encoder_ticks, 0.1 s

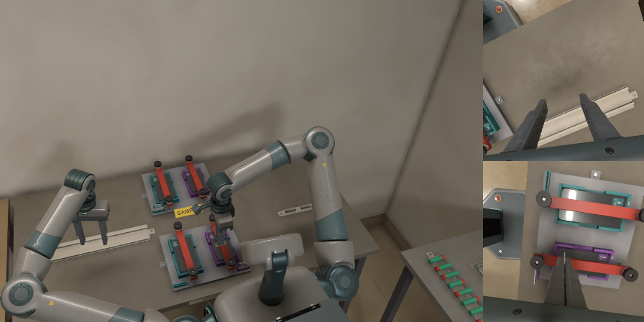R joints 128 16 -100 119 123 -76 10, 409 2 127, 0 -1 -100, 100 -8 0, 0. L joints 114 60 -87 102 107 -111 -155, 534 397 167, 0 0 -100, 36 93 0, 60. Torso joints 508. Base. Camera -544 415 1379, 68 -34 -65, -41 -91 5
3502,2233,910,3401,3448,1188,2159,0,3340,2735,1064,3213,3267,789,280,60,508,0,0,2048

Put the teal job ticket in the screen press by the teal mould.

3507,2124,931,3341,3465,1212,2206,0,3341,2735,1064,3213,3268,789,280,60,508,0,0,2048
